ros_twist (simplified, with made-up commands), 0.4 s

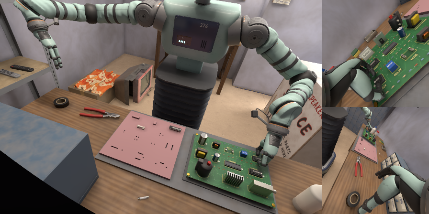R 400 -500 202, -1 0 -100, 51 86 0, 81, tips 13 -10 103, 18 89 104, 3 90 105. L 423 361 34, 0 -6 -100, -100 1 0, 14, tips 14 -20 90, 14 -58 92, 5 -36 61. Camera 888 86 525, -76 -18 -62, -32 94 11

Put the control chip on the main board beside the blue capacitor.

right_twist: {linear: {x: 0.000, y: 0.000, z: 0.000}, angular: {x: 0.00, y: 0.00, z: 0.00}}
right_gripper: {position: 0.081}
right_thumb: {thumb_x: 0.000, thumb_y: 0.000, thumb_z: 0.000}
right_index: {index_x: 0.000, index_y: 0.000, index_z: 0.000}
right_middle: {middle_x: 0.000, middle_y: 0.000, middle_z: 0.000}
left_twist: {linear: {x: -0.001, y: -0.008, z: 0.020}, angular: {x: 0.00, y: 0.00, z: 0.00}}
left_gripper: {position: 0.014}
left_thumb: {thumb_x: 0.000, thumb_y: 0.000, thumb_z: 0.000}
left_index: {index_x: 0.000, index_y: 0.000, index_z: 0.000}
left_middle: {middle_x: 0.000, middle_y: 0.000, middle_z: 0.000}
